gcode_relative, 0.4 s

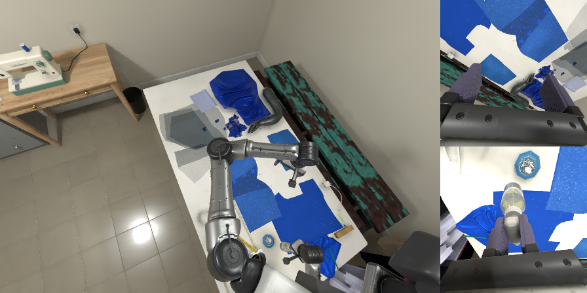R 228 -139 1047, 0 0 -100, 43 90 0, 20. L 476 148 1354, 0 0 -100, 0 100 0, 94. Base. Camera 83 342 2129, 37 14 -92, 51 -85 8

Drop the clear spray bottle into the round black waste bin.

T1 G91 G1 X0.7 Y0.1 Z0.5 A0.0 B0.1 C-0.5 S0.0
M100 (base) 30.9 44.1 -0.1
